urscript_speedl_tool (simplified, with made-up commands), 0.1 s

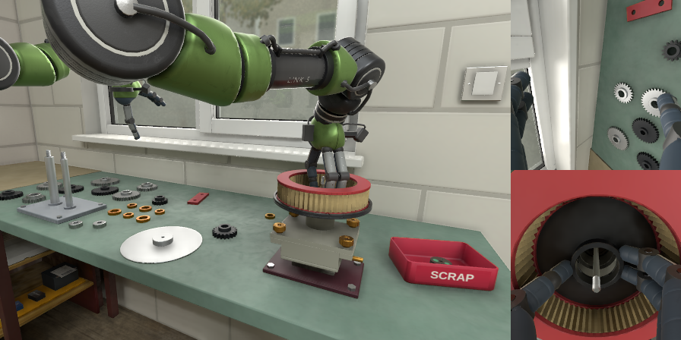R 135 155 535, 0 100 0, 25 0 -97, 46, tips 0 -32 145, 12 32 147, -12 32 147. L -347 27 915, 28 72 63, -32 69 -65, 126, tips 0 75 145, 12 -74 147, -12 -74 147. Base. Camera 315, 0 21 98, 100 -2 0

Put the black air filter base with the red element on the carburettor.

right: speedl(in_tool([0.000, 0.000, 0.000, 0.00, 0.00, 0.00]), a=5)
right: rq_move(191)
right: set_thumb([0.000, 0.000, 0.000])
right: set_index([0.000, 0.000, 0.000])
right: set_middle([0.000, 0.000, 0.000])
left: speedl(in_tool([0.000, 0.000, 0.000, 0.00, 0.00, 0.00]), a=5)
left: rq_move(0)
left: set_thumb([0.000, 0.000, 0.000])
left: set_index([0.000, 0.000, 0.000])
left: set_middle([0.000, 0.000, 0.000])
set_base([0.000, 0.000, 0.00])
